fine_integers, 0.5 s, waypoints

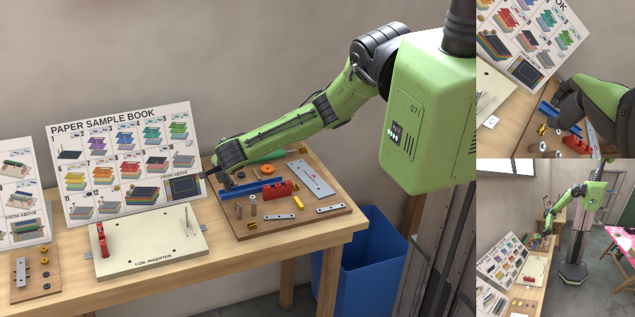R 289 -518 116, -16 -9 -98, -3 -99 10, 27, tips 15 26 124, 24 68 125, 6 68 125, -10 40 66. Base. Camera 644 613 1052, -27 -77 -58, -94 34 -1
28925,-51846,11622,30361,-602,-2416,2728,1476,2557,12445,2408,6796,12495,642,6775,12503,-982,4026,6617,0,0,0

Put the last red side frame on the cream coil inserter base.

28597,-51844,11713,30355,-603,-2358,2693,1489,2607,12405,2412,6802,12493,640,6787,12493,-980,4026,6628,-10841,4,-16
